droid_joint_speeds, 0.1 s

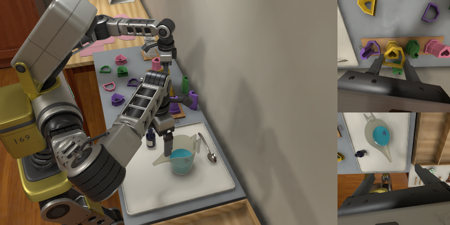R joints -4 123 27 127 -51 86 -135, 295 -276 1122, 0 0 -100, 0 -100 0, 110. L joints 92 26 -82 75 89 -99 22, 529 138 1014, 0 1 -100, 44 90 0, 53. Torso joints 414. Base. Camera 45 -815 1806, 33 63 -70, 89 -46 1

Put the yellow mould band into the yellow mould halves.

[0.00, -0.02, -0.02, 0.02, -0.03, -0.01, 0.01, 0.00, -0.12, -0.13, -0.10, -0.18, -0.08, 0.17, 0.61, 0.61, 0.009, 0.000, 0.000, 0.00]
